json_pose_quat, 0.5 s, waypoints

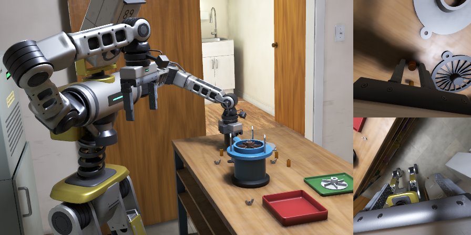R 295 -171 1224, 0 0 -100, 0 -100 0, 110. L 274 555 874, 0 0 -100, 82 -57 0, 34. Base. Camera 894 -1154 1497, -44 86 -25, 90 44 -6
{"right": {"position": [0.295, -0.171, 1.224], "rotation": [0.000, -1.000, 0.000, 0.000], "gripper": 0.110}, "left": {"position": [0.274, 0.555, 0.874], "rotation": [0.000, -0.886, -0.465, -0.001], "gripper": 0.034}, "base": [0.000, 0.000, 0.000]}

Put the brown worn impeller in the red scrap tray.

{"left": {"position": [0.275, 0.555, 0.886], "rotation": [0.000, -0.886, -0.464, -0.001]}}
